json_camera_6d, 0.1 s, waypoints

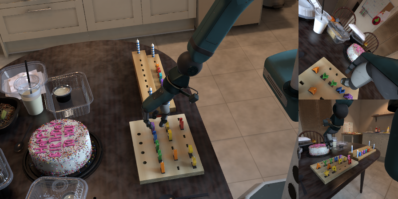R 22 80 1278, 6 77 64, -99 15 -9, 8, tips 15 30 124, 15 63 125, 6 44 74. Base. Camera 1016, -6 -77 -63
{"arm": {"position": [0.022, 0.080, 1.278], "rotation": [0.160, 0.622, -0.767, -0.985, 0.148, -0.085], "gripper": 0.008, "thumb": [0.015, 0.030, 0.124], "index": [0.015, 0.063, 0.125], "middle": [0.006, 0.044, 0.074]}, "base": [0.000, 0.000, 0.000]}

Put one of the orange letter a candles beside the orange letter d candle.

{"arm": {"position": [0.023, 0.080, 1.278], "rotation": [0.157, 0.624, -0.765, -0.986, 0.144, -0.085], "gripper": 0.008, "thumb": [0.015, 0.030, 0.124], "index": [0.015, 0.064, 0.125], "middle": [0.006, 0.044, 0.074]}, "base": [-0.060, 0.000, 0.002]}
